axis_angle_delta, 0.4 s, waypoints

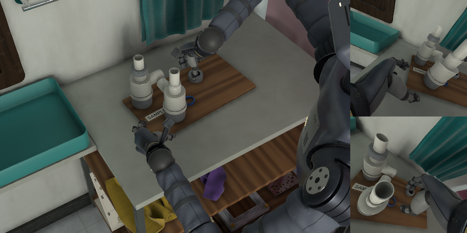R 495 -311 156, -1 0 -100, 64 -77 0, 51, tips 15 14 124, 24 80 125, 6 80 125, -10 40 66, -21 39 60. L 548 -107 67, -16 -80 -57, -98 20 0, 86, tips 15 4 124, 24 -97 125, 6 -97 125, -10 -40 66, -22 -39 60. Base. Camera 245 790 1165, 18 -65 -74, -97 -25 -1

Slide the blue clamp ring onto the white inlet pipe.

right position: 0.1 0.0 -13.1; rotation: 0.02 -0.02 1.00 18.8; gripper: 5.1; thumb: 0.0 0.0 0.0; index: 0.0 0.0 0.0; middle: 0.0 0.0 0.0; ring: 0.0 0.0 0.0; little: 0.0 0.0 -0.1
left position: 0.0 0.0 0.0; rotation: -0.41 -0.91 -0.10 0.1; thumb: 0.0 0.1 0.0; middle: 0.0 0.0 0.0; ring: 0.0 0.0 0.0; little: 0.0 0.0 0.0
base: 0.0 0.0 0.0
